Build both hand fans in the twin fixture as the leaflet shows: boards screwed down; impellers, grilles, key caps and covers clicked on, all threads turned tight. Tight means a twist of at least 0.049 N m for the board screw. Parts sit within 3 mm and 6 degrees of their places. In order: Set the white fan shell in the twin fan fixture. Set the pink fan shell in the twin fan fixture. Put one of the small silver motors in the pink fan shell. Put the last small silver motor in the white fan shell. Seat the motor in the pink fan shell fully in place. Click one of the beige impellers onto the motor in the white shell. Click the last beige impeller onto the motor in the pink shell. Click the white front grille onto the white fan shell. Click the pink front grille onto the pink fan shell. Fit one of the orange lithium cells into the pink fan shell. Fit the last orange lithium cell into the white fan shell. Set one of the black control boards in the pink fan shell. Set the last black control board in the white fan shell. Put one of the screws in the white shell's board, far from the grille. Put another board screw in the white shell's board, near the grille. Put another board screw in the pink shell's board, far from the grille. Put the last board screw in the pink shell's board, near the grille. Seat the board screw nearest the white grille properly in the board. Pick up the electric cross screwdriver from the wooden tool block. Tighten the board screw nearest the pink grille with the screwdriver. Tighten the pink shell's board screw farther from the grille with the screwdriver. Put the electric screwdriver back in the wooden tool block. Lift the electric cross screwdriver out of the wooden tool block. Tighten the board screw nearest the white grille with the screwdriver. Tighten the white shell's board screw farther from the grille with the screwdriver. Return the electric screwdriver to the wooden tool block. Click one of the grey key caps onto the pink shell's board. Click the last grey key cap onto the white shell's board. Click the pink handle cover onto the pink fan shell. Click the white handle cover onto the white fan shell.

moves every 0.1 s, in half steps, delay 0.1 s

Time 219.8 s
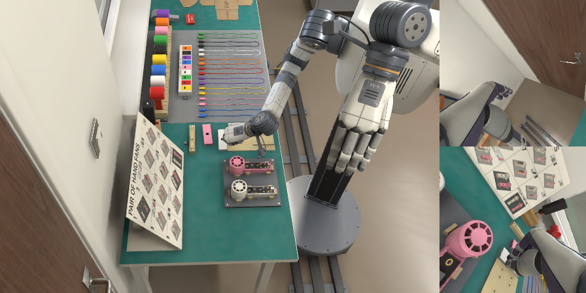C553 R523820489495594535400497494000t515539625i517550625m506544573r490541565l478539559e583755549 L562648361500600500542500591096t515512623i521394624m504394625r487393622l472396602e646636393

R593500439t500503499e490518474
R591500440498500496500e491520470
R589502441e495526462
R585500443501500496500e499526458
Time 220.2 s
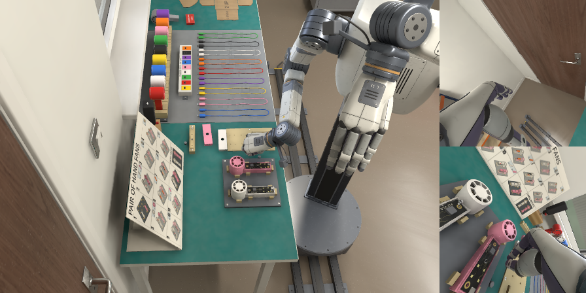C553 R542820476496594534400498494000t514539625i517550625m506544574r490541566l478539559e582758544 L562648361500600500542500591096t515512623i521394624m504394625r487393622l472396602e646636393

R577502450e511524455
R555510465e518516465
R532518480
R511514493i500501500
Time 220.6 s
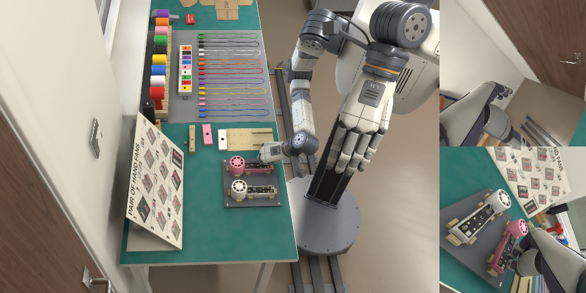C553 R555821468497594535400499494000t514539625i517550625m506544574r490541566l478539559e584763536 L562648361500600500542500591096t515512623i521394624m504394625r487393622l472396602e646636393

hold
R500502500
hold
hold
Ri500502500
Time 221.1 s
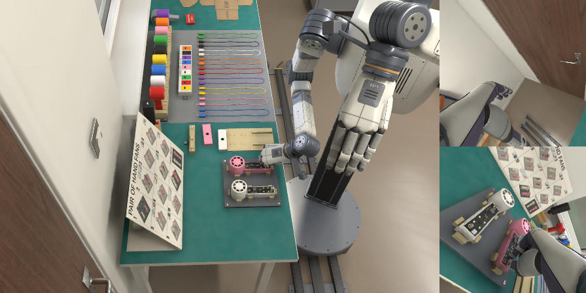C553 R556822467498594535400500494000t514539625i517550625m506544574r490541566l478539559e584763535 L561648362500600500542500591096t515512623i521394624m504394625r487393622l472396602e646636393

hold
hold
hold
hold
hold
Rt500503499
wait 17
R484494507t500502499
R463486517t500498499i499505501
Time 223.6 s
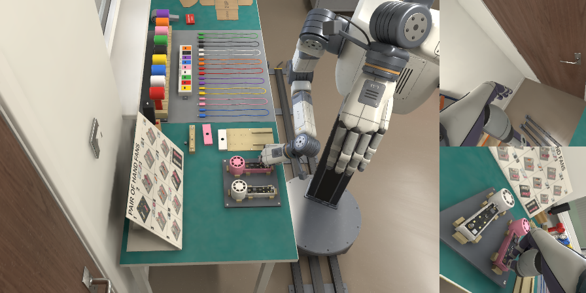C553 R556822467498594535400500494000t514539625i517551625m506544574r490541566l478539559e585763535 L562648361500600500542500591096t515512623i521394624m504394625r487393622l472396602e646636393

R438476529t501493500i499511501
R420470538499500502500t500491499i498513500
R409470542t500493500e447476539
R402472544500500503500e444474540
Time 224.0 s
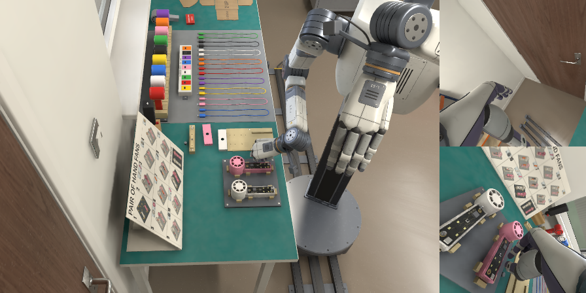C553 R546818472498594534400500494002t515534625i516558626m506544574r490541566l478539559e579761540 L562648361500600500542500591096t515512623i521394624m504394625r487393622l472396602e646636393

R399478544e445470535
R401484546500500503500e451468535
R400492547t500501500e453468532
R401498548500500503500e456470529
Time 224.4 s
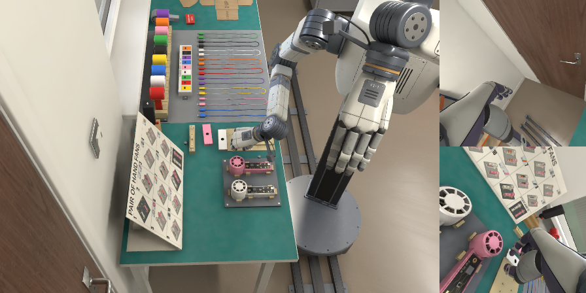C553 R526813481497594534400498494009t515530624i515563625m506544574r490541566l478539559e568755547 L562647361500600500542500591096t515512623i521394624m504394625r487393622l472396602e646636393

R400504547e458470523
R401510546500500503500e459472518
R401516546e461474512
R401520546500500503500e462478508
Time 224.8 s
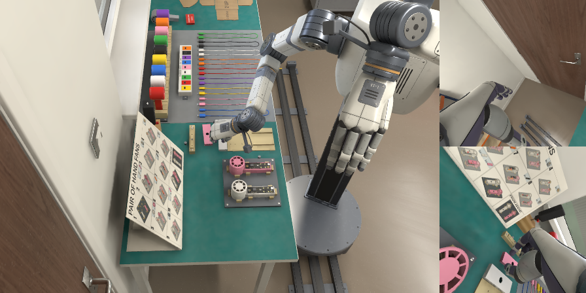C553 R506814490496594534400497494008t515531624i515563625m506544574r490541566l478539559e560749552 L562647362500600500542500591096t515512623i521394624m504394625r487393622l472396602e646636393

R406526545500500503500e466482503
R413528540499500504500e467488499
R432524532
R451516522
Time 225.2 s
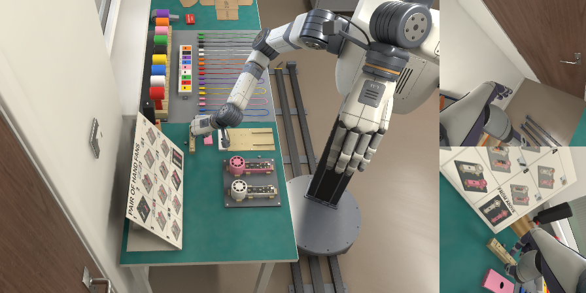C553 R487819499494594534400496494008t515531624i515563625m506544574r490541566l478539559e553745553 L562648361500600500542500591096t515512623i521394624m504394625r487393622l472396602e646636393

R476508511
hold
hold
hold
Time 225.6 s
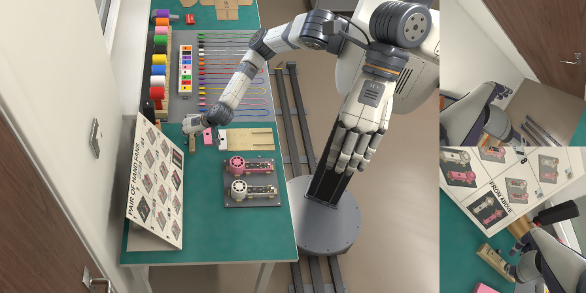C553 R480821502494594534400495494008t515531624i515563625m506544574r490541566l478539559e550745552 L561648361500600500542500591096t515512623i521394624m504394625r487393622l472396602e646636393

hold
R502516501
R502530501
R502536501
